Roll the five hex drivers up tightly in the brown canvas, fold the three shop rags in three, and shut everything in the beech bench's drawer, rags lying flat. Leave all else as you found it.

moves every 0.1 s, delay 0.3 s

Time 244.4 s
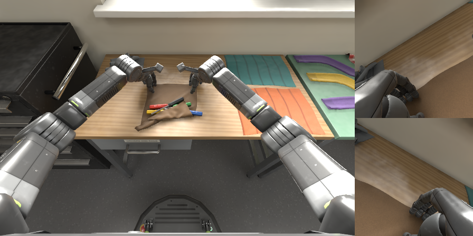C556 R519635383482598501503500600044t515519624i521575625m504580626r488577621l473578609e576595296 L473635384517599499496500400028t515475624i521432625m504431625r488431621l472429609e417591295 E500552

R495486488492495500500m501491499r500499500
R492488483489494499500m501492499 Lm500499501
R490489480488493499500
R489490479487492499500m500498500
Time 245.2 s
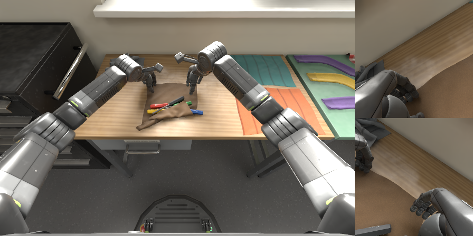C556 R515626372485596476490522597047t515516625i521578625m504578625r488578622l473579609e573589300 L472635384517599499496500400028t515475624i521432625m504431626r488431621l472429609e417591295 E500552

R497503486495497499500 Lm500500499
R499504489497498500500
R500505492
R500503495
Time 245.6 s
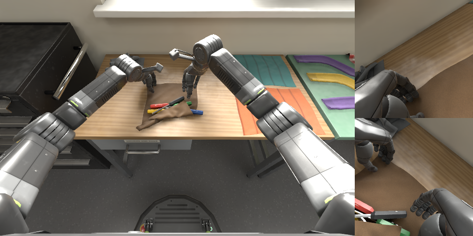C556 R511625364490592461483537591047t515516625i521578625m504577625r488578622l473579609e570588301 L473635384517599499496500400028t515475624i521432625m504431626r488431621l472429609e417591295 E500552

R500501497
hold
Lm500500501
hold
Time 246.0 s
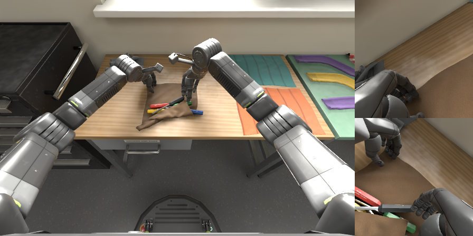C556 R511627362490591460482538591047t515516625i521578625m504577625r488578622l473579609e571590300 L472635383517599499496500400028t515475624i521432625m504432625r488431621l472429609e417591295 E500552

hold
R499499497
R497499494500498500500
R495498491501497499500
R494497489501496499500
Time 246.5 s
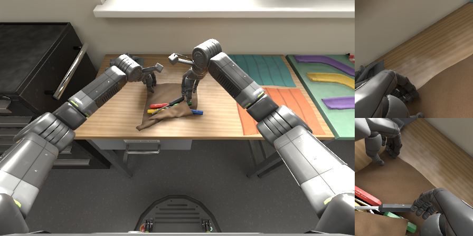C556 R511627361490591460482538591047t515516625i521578625m504577625r488578622l473579609e571590300 L472635384517599499496500400028t515475624i521432625m504432625r488431621l472429609e417591295 E500552

R493498488500497500500
R493499488500498500500
R493500487
R494500487
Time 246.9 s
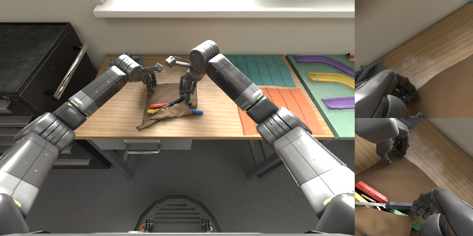C556 R509627357493591460478538590047t515516625i521578625m504577625r488578622l473579609e571591299 L472635384517599499496500400028t515475624i521432625m504432625r488431621l472429609e417591295 E500552

R496500487
R497499487
R498498487e505502498
R498498486e506501498
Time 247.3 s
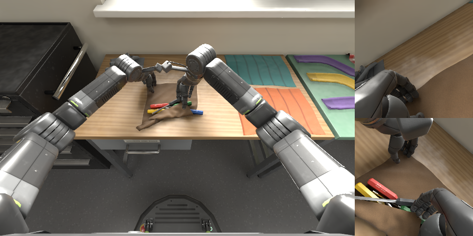C556 R506627353493591460477537590047t515516625i521578625m504577625r488578622l473579609e572593298 L472635384517599499496500400028t515475624i521432625m504432625r488431621l472429609e417591295 E500552

R499497485
R499497485
R500496484 Lm499499500
R500496484
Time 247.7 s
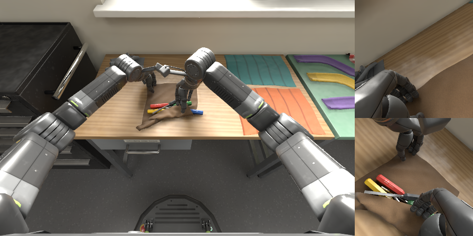C556 R505626346493591460477537590047t515516625i521578625m504577625r488578622l473579609e574595297 L472635384517599499496500400028t515475624i521432625m504432625r488431621l472429609e417591295 E500552

R501496485
R502498484
R502499483 Lm500499500
R502499484
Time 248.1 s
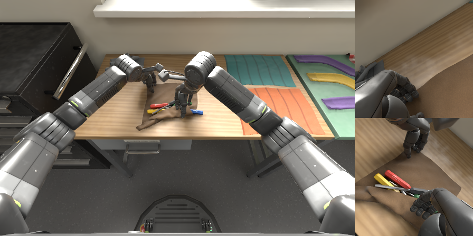C556 R505625341493592460477537590047t515516625i521578625m504577625r488578622l473579609e576596295 L473635384517599499496500400028t515475624i521432625m503431625r488431621l472429609e417591295 E500552

R502500484 Lm501500500
R502500484
R502500487
R502499491 Lm500500501
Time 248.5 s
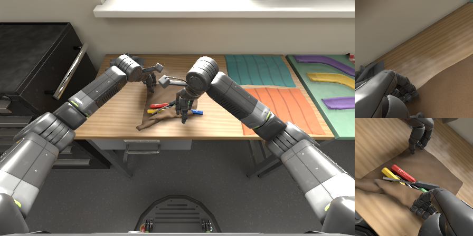C556 R506625334493591460477537590047t515516625i521578625m504577625r488578622l473579609e579599292 L472635384517599499496500400028t515475624i521432625m504431625r488431621l472429609e417591295 E500552

hold
hold
hold
R500499499
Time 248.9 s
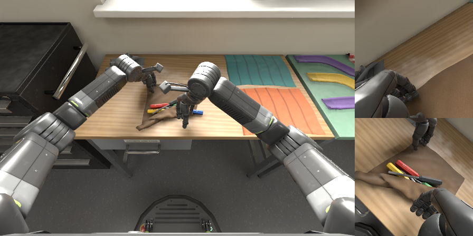C556 R506625330493591460477537590047t515516625i521578625m504577625r488578622l473579609e580600291 L472635384517599499496500400028t515475624i521432625m504432625r488431621l472429609e417591295 E500552

hold
hold
R499499499
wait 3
R503499502501501501500
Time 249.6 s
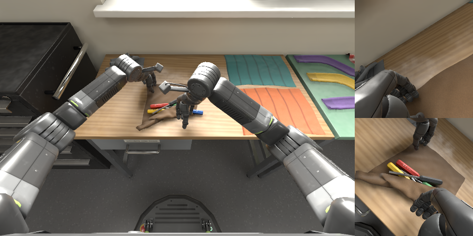C556 R506625330493591460477538590047t515516625i521578625m504577625r488578622l473579609e580600291 L472635384517599499496500400028t515475624i521432625m504432625r488431621l472429609e417591295 E500552

R506498505502502501500
R510496510505504501500
R513494514507507501500 Lm500499500
R517493519508509502500
R520493522510510502500
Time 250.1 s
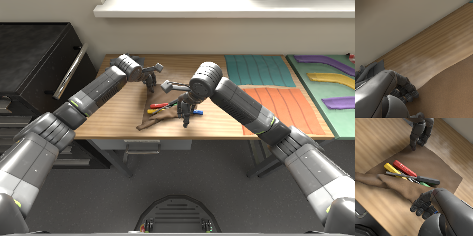C556 R507625331492592462479536591047t515516625i521578625m504577625r488578622l473579609e581600291 L472635384517599499496500400028t515475624i521432625m504432625r488431621l472429609e417591295 E500552

R519494525510510502500
R517495526510509501500
R513498528509507500500
R510501530508505500500
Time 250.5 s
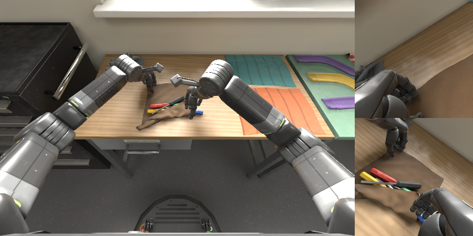C556 R515623342484596478492521597047t515516625i521578625m504577625r488578622l473579609e587599288 L472635384517599499496500400028t515475624i521432625m504431625r488431621l472429609e417591295 E500552

R506504533507503500500 L500498499
R503505535506502500500 L500496499
R501506535506501500500 L500493499m499500501
R500507533506500500500 L499489499t500499500i500502500m500502500r500502500l500503500
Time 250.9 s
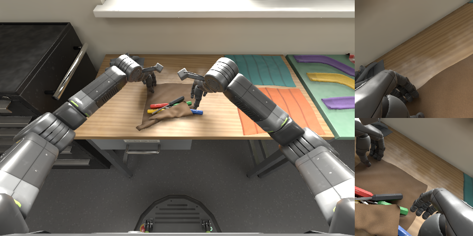C556 R519623354483598489499511599047t515516625i521578625m504577625r488578622l473579609e588599288 L472635384517599499496500400028t515475624i521432625m504431625r488431621l472429609e417591295 E500552

R500509528505500500500e492496507 L498486494t500496501i500505500m500506500r500505500l500505500
R500509523504500500500 L497485489500499501500l500505500
R500511516503500500500 L495485482t500496500i500505500m500506500r500505500l500505500
R500512509 L493485477500499501500t500494500i500505500m500506500r500505500l500505500
